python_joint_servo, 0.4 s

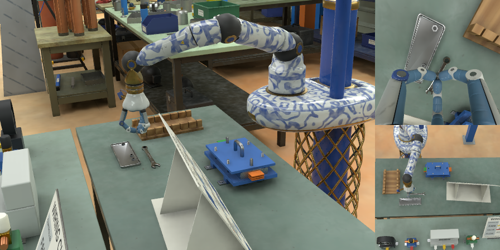R joints -25 65 -49 64 -133 -68 -14, 663 25 77, 2 0 -100, -99 12 -2, 8, tips 0 -12 132, 10 6 132, -10 6 132. Torso joints 593. Base. Camera 969 1516 703, -29 -88 -37, -94 33 -5
arm.servo_j([-0.443, 1.142, -0.847, 1.116, -2.318, -1.183, -0.247])
arm.gripper.move(0.008)
arm.move_thumb(0.000, -0.012, 0.132)
arm.move_index(0.010, 0.006, 0.132)
arm.move_middle(-0.010, 0.006, 0.132)
torso.move(0.593)
base.move(0.000, 0.000, 0.000)

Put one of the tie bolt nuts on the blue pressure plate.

arm.servo_j([-0.624, 0.939, -0.761, 1.428, -2.450, -1.040, -0.863])
arm.gripper.move(0.000)
arm.move_thumb(0.000, -0.010, 0.130)
arm.move_index(0.006, 0.003, 0.129)
arm.move_middle(-0.006, 0.003, 0.130)
